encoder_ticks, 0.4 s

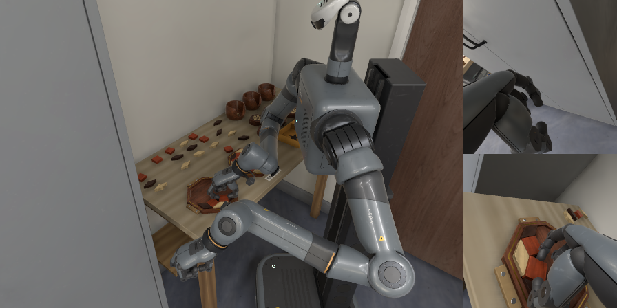R joints 19 31 -74 123 -12 -95 85, 382 -8 19, 1 -2 -100, 100 -9 1, 16, tips 17 24 108, 26 67 109, 6 45 64, -13 42 57. L joints -21 53 0 135 26 -70 42, 446 364 106, 0 1 -100, -98 -18 -1, 13, tips 17 -26 108, 26 -67 109, 6 -44 74, -13 -40 67. Torso joints 686. Base. Camera 331 872 868, 2 -80 -59, -100 -1 -1
2266,2401,1202,3450,1917,965,3014,16,17,24,108,26,67,109,6,45,64,-13,42,57,1810,2653,2051,3584,2346,1251,2521,13,17,-26,108,26,-67,109,6,-44,74,-13,-40,67,686,0,0,2048

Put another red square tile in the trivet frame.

2266,2400,1201,3450,1916,964,3014,13,18,24,108,26,66,109,6,45,64,-13,41,57,1810,2653,2052,3584,2346,1251,2521,13,17,-26,108,25,-67,109,6,-44,75,-13,-40,67,686,0,0,2048
